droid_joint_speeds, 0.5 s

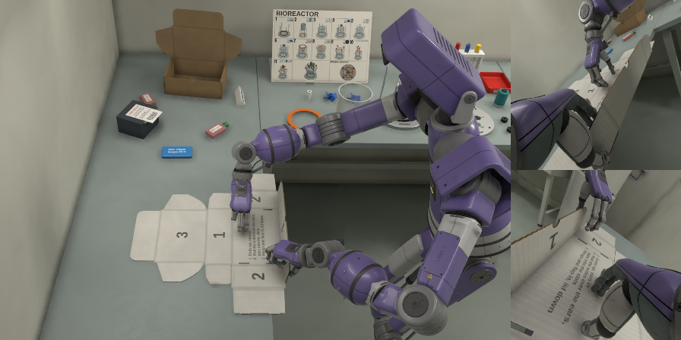R joints 69 15 -40 47 73 -73 -76, 566 -96 818, 1 -3 -100, 9 100 -2, 50, tips 15 14 124, 24 79 126, 7 80 125, -10 40 66. L joints 60 53 -73 110 32 -35 31, 457 106 843, 14 -11 -98, -76 63 -17, 50, tips 15 -15 124, 24 -80 125, 6 -79 125, -10 -40 66. Torso joints 479. Base. Camera 624 1122 2137, -5 -74 -67, -100 3 4

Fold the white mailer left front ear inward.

[0.00, 0.00, 0.00, -0.01, 0.00, 0.00, -0.01, 0.46, 0.000, 0.000, 0.000, -0.002, -0.001, -0.002, 0.000, 0.000, 0.000, 0.000, 0.000, 0.000, 0.74, -0.21, -0.71, -0.57, 1.76, 0.42, -1.70, 0.48, 0.000, 0.000, 0.000, 0.000, 0.000, 0.000, 0.000, 0.000, 0.000, 0.000, 0.000, 0.000, 0.001, 0.000, 0.000, 0.000]
